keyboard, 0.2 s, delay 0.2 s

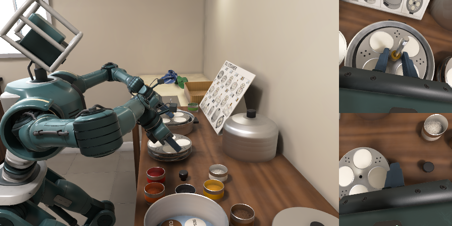R 19 422 824, 59 79 17, 28 0 -96, 0. L -1 418 1162, 73 68 4, 6 0 -100, 31. Base. Camera 1315, -1 34 94, 100 2 0

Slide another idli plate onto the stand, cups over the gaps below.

L> a15 r12 s16 q1 j1
